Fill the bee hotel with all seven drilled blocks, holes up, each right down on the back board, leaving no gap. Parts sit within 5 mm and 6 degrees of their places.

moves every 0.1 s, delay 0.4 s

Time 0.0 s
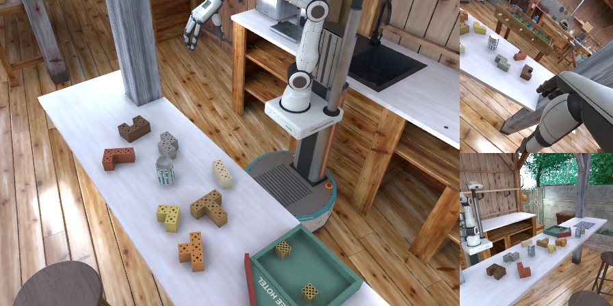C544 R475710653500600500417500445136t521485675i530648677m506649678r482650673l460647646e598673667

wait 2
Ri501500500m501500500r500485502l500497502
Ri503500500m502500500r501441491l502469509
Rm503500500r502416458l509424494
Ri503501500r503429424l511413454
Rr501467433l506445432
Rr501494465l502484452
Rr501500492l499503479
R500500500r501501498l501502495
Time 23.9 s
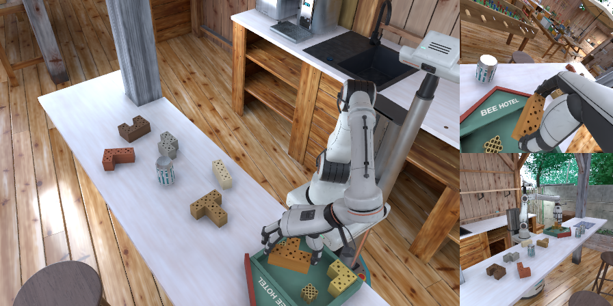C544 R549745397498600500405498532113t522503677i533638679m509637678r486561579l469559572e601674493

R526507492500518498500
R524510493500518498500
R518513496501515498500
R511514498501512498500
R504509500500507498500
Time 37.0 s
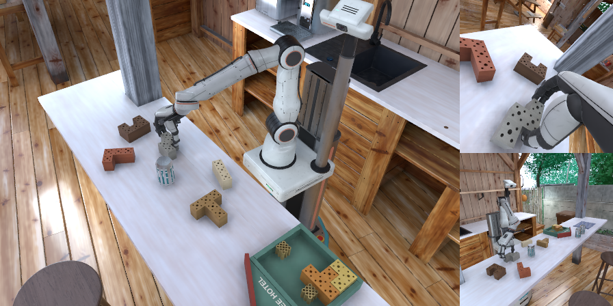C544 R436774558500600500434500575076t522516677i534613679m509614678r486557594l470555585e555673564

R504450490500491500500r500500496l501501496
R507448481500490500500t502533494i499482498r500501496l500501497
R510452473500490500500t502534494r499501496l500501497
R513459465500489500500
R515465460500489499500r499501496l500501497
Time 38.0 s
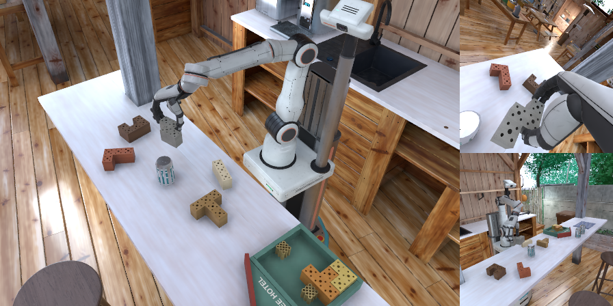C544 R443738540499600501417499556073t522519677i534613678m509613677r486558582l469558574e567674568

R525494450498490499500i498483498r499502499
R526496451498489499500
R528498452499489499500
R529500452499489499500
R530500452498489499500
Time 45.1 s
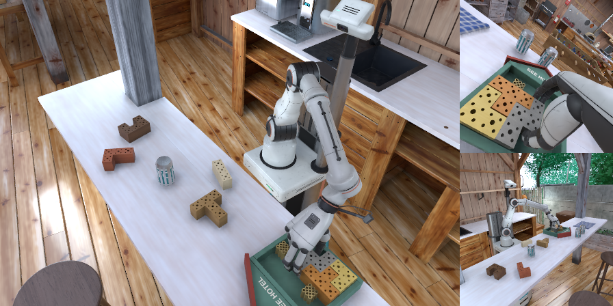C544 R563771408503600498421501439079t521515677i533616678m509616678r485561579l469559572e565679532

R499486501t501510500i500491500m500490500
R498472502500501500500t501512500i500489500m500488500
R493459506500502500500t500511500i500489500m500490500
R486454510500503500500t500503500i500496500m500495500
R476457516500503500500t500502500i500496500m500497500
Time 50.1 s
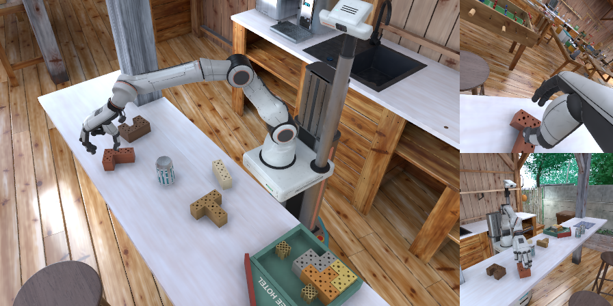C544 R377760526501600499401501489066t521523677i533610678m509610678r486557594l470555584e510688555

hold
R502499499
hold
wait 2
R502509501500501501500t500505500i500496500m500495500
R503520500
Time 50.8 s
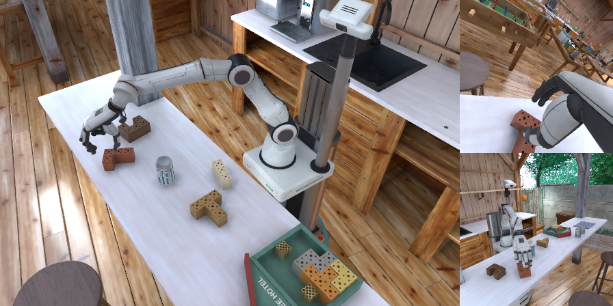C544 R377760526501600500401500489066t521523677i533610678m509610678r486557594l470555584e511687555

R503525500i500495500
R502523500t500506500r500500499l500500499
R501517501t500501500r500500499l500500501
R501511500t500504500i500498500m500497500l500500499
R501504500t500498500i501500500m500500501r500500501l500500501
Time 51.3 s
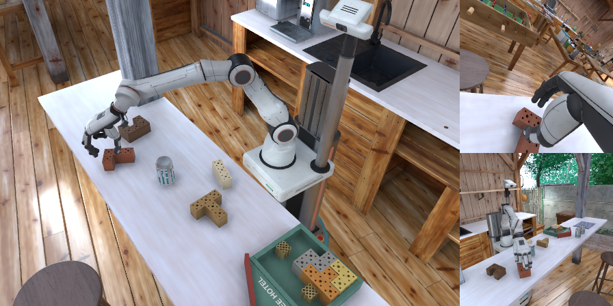C544 R377766525500600500400500490058t522527677i533606678m509605678r486557594l470555584e511687555

Ri500501500
Ri500501500m500501500
hold
Rt500503500i500498500m500496499
R501500501t500509500i500492500m500491500
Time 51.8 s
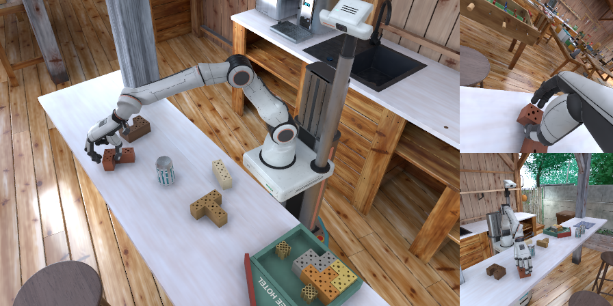C544 R378773525500600500400500490053t522530677i534604678m509604678r486557594l470555584e510688554

Rt500512500i500489500m500488500
R501500501t500511500i500489500m500488500
Rt500510500i500489500m500501500
Rt500507498i500499499m500497498r500500498l500500499
Rt502519494i499495497m499492496r500500496l501500496
R501499500t503530489i498489495m499485494r500500496
R501491500i498487496r500500496l501501496
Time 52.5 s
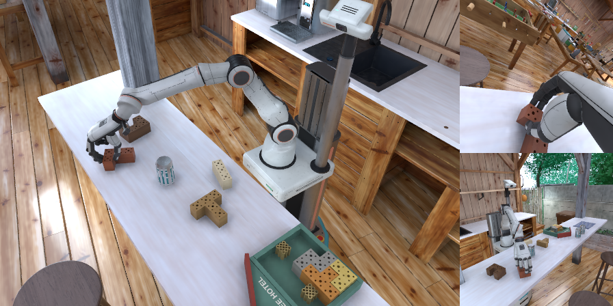C544 R377773526500600500400500490036t522538677i534595678m509594678r486557594l470555585e510688555

R501481500t502529490i498484496m499483494r500500496l501501496
R501469501r500500496
R501461501501500500500r500501496l501501497
R501456500r500501496l500501497
R502455499
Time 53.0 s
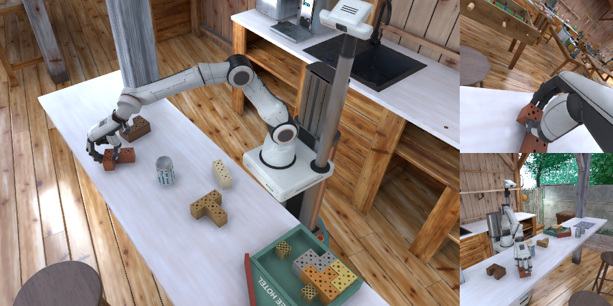C544 R378772526500600500400500490033t522541676i534595677m509595677r486557590l470556581e510688555

R502455500t502530490i498486496r499501496l500501497
R501455501
R501463501r499501497l500501497
R501472500r500502498l500501498
R501485500
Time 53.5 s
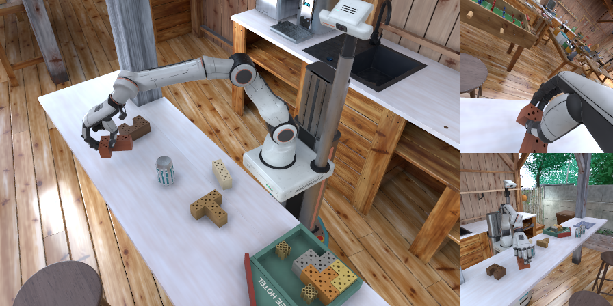C544 R378753526499600500400499490033t522540676i533594677m508594677r486558584l470557576e512687555

R501494500500500500500
Rm500485495r499502499
hold
B500501500
B498505500
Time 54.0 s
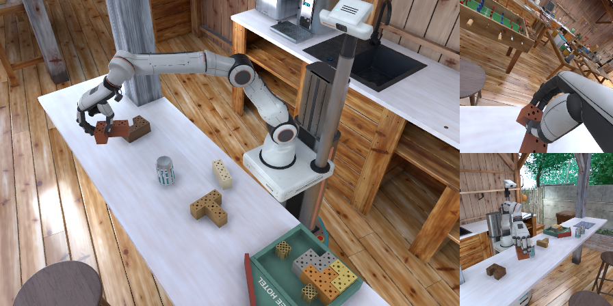C544 R377735526499600500400499490033t522540676i533594677m508594677r486560580l469559572e511687555

B496511500
B492520500
B489528500
B486536500
B484543500
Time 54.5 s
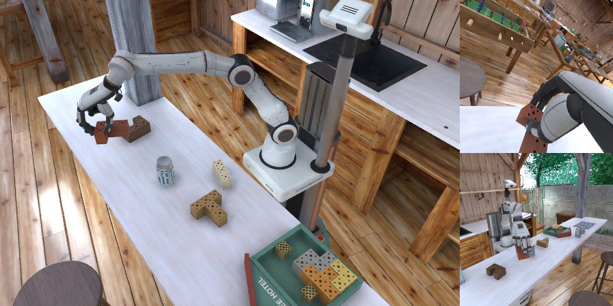C544 R378736525500600500400500490033t522540676i533594677m509594678r485561579l469559572e511687554

B481549500
B479554500
B477559500
B477562500
B476564500
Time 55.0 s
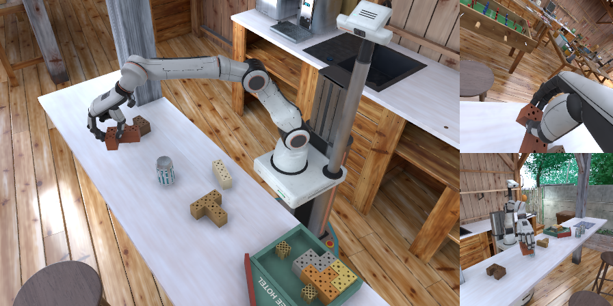C544 R392735515500600500400500490033t522540676i533594677m509594678r485561579l469559572e526687544

B475565500
B474566500
B475565500
B476564499
B477560500
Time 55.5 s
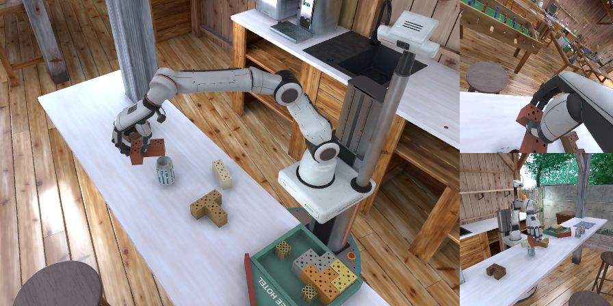C544 R420736495500600500400500490033t522540676i533594677m509594678r485561579l469559572e553687524

B478556500
B480551500
B482546500
R501499501 B485539500
B488532500
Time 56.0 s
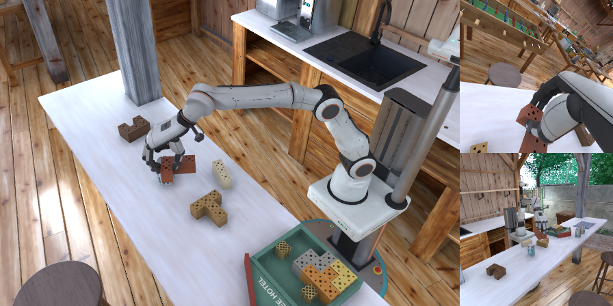C544 R450736474499600500400499490033t522540676i533594677m509594678r485561579l469559572e584687503

B491524500
B494516500
B497508500
hold
hold
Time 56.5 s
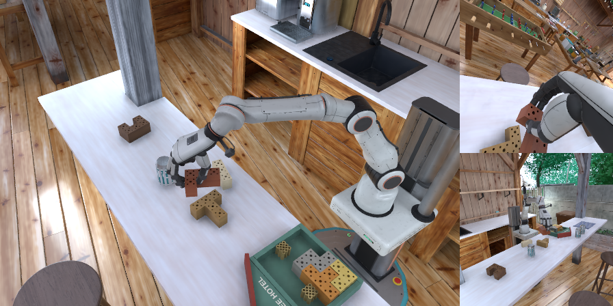C544 R471735459499600500400499490033t522540676i533594677m509594678r485561579l469559572e604687488

hold
hold
R514498496500504500500
R527499491500508500500
R540497485500512500500
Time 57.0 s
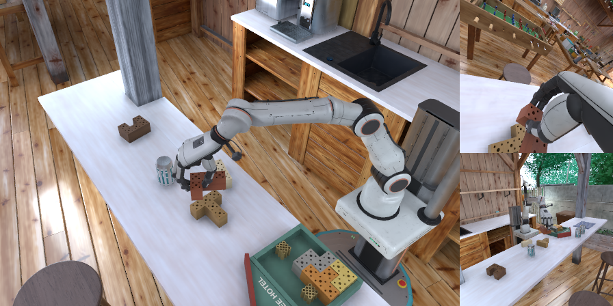C544 R474736457499600500400499490033t522540676i533594677m509594678r485561579l469559572e608687486

R548498483501515500500
R552499481501517500500
R552499481501517499500
R552498481501517499500
R552499481501517499500
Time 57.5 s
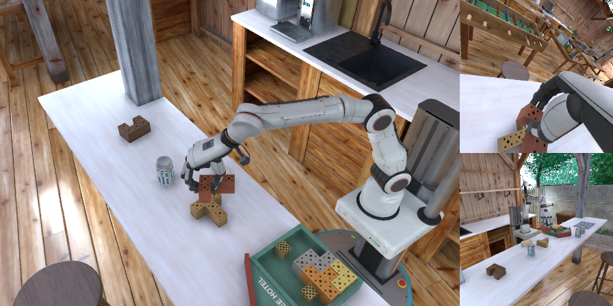C544 R484736453499600500400499501033t522540676i533594677m509594678r485561579l469559572e618682485

R553499481500516498500
R552499481500516498500
R552499481501517498500
R552500481501517497500t501530491m499484494
R552503482500517497500
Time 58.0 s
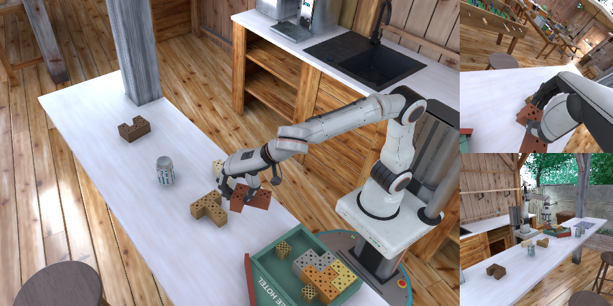C544 R512736444497600500406497533033t522540676i533594677m509594678r485561579l469559572e638675486

R551507482500517498500
R546518483500516498500
R539528485500516497500
R526533491501514497500
R513530496501511497500
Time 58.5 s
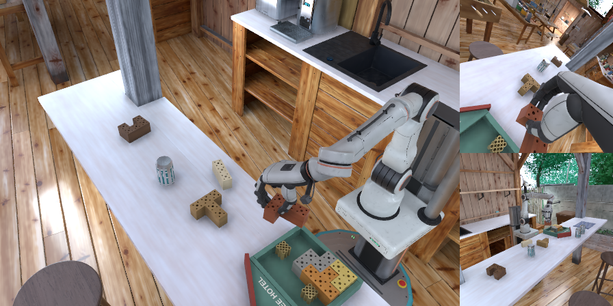C544 R539736434497600501420497560033t521540676i533594677m509594678r485561579l469559572e647674488

R505519499500506497500
hold
hold
hold
R500499501
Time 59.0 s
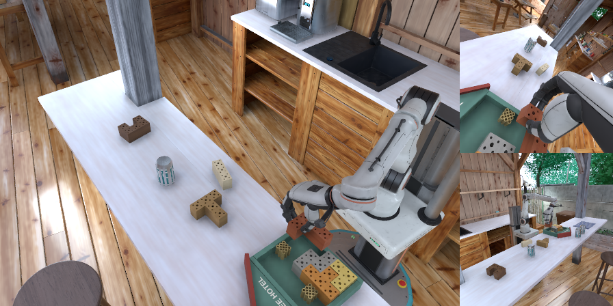C544 R557749428498600502439497579033t521540676i533594677m509594678r485561579l469559572e646674484

hold
R500499502
R499499502
hold
hold
hold
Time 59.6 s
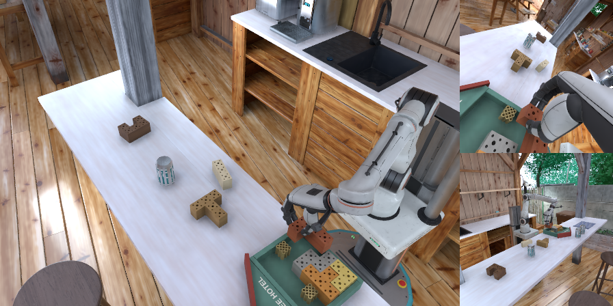C544 R557751428500600502440498580033t521540676i533594677m509594678r485561579l469559572e645674483

R499506502501500499500
R498512503501500498500
R498513503501500498500
R500510502
R500509501
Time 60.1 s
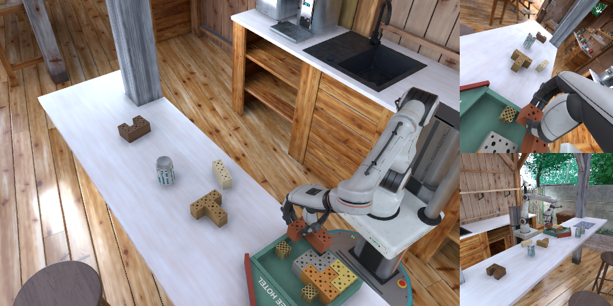C544 R557751428500600502440498580033t521540676i533594677m509594678r485561579l469559572e645675483

R500509501
R500510501
R500509501
R501505501
R501501501
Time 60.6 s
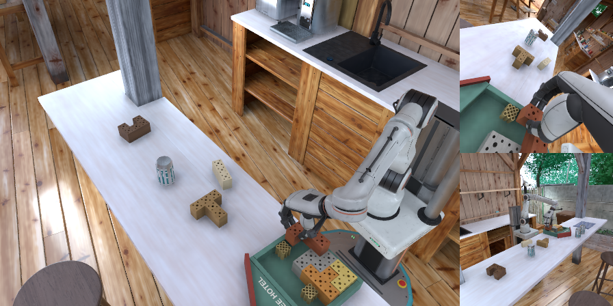C544 R556758428502600503440498580033t521540676i533594677m509594678r485561579l469559572e644675481

hold
hold
R500507502
R499515503500500499500
R500516503
R500511502
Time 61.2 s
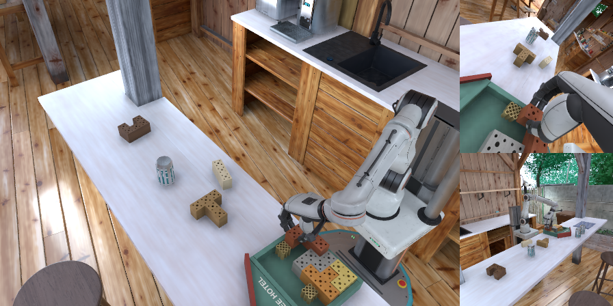C544 R556762428502600503440498580033t521540676i533594677m509594678r485561579l469559572e643675481

R501505501
hold
hold
hold
hold
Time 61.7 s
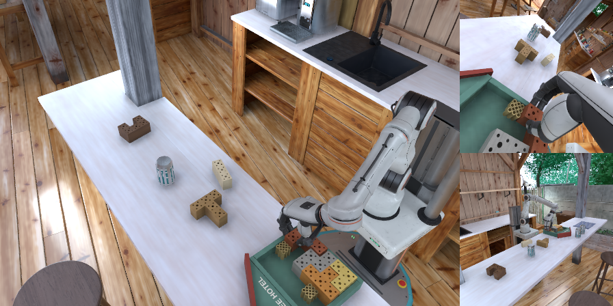C544 R556768429503600504440499580033t521540676i533594677m509594678r485561579l469559572e642676480

R500501501t501523493i499489497m500488495
R500502501t500508498i500496499m500496498
Rt500499500i500501500m500501500l500500501
Rt500499500l500500501
Rt500499500i500502500m500502500l501500500
Rt500498500i500502500m500502500l501500500
R500499502t500499500
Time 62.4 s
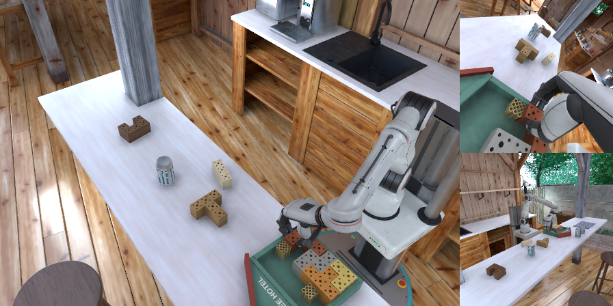C544 R556769429503600504440499580033t521539676i534594677m509594678r485561579l469559572e642676479

R500488502t500492500i500508500m500507500r500498503l501498503
R499475502t500488500i500513500m500512500r501497505l501497504
R490466509499499501500t500488500m500511500r501497509l501497508
R478466518t500493500r500500506l500500505
R467474526499499500500r500499504l501500504
R459487531500499500500r500500503l501500502
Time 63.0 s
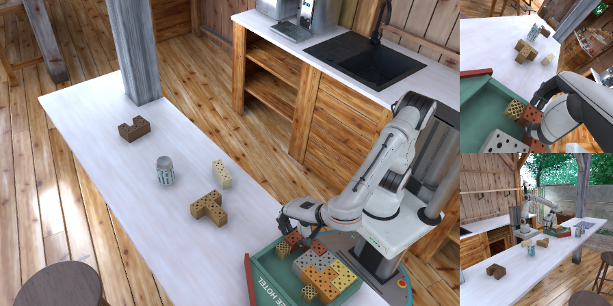C544 R556766429503600503440499580047t521533677i534601678m509601678r485560581l469558574e642675480

R456496533500498501500r500500503l501500502
R456499533r500500503l500500502
R456499534500499502500r500500503l500500503
R456500534500499502500
R455500533500499502500r500499502
